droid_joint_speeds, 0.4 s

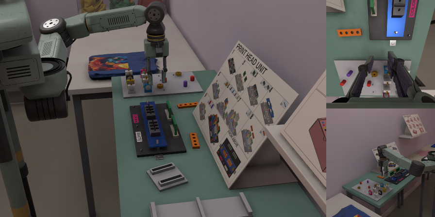R joints -81 103 75 106 72 100 75, 638 198 94, -1 -1 -100, -97 24 0, 37. Torso joints 617. Base. Camera 182 -994 644, 33 82 -47, 93 -38 -1

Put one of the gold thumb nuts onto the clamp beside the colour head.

[0.11, -0.05, 0.14, -0.62, 0.19, 0.04, 0.54, 0.69, 0.000, 0.000, 0.000, 0.000]
